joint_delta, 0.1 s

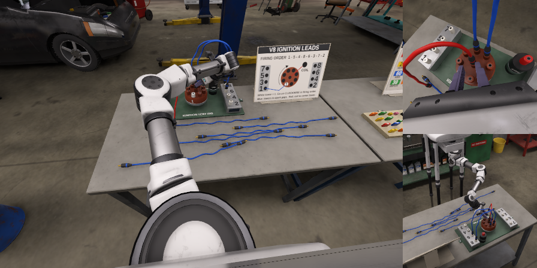R joints -20 99 100 75 -57 -92 -101, 935 -70 161, 49 51 -71, 70 -71 -2, 25. Torso joints 687. Base. Head -6 52. Camera 245 -8 611, 61 -6 -79, -11 -99 0

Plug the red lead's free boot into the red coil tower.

R393528474648467548578505 B500500500
